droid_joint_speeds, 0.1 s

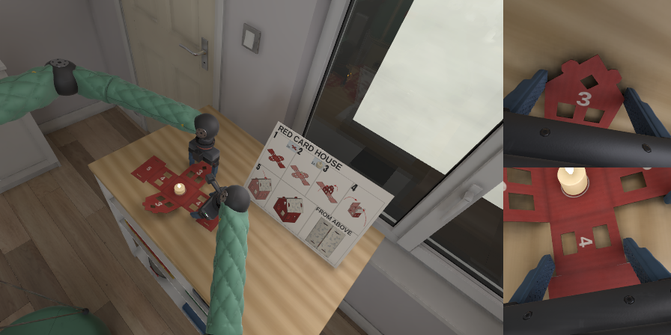R joints 53 34 -54 99 -89 82 -56, 764 -40 18, -15 60 -79, 95 30 5, 89. L joints 84 32 -92 87 -90 86 73, 848 104 13, -10 -3 -99, 30 -95 0, 97. Torso joints 599. Camera 486 -501 864, 47 45 -76, 78 -61 12

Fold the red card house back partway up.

[0.03, -0.02, -0.02, -0.05, 0.04, 0.06, 0.07, 0.24, 0.11, 0.08, -0.10, 0.32, -0.44, -0.16, 0.27, 0.15, 0.001]
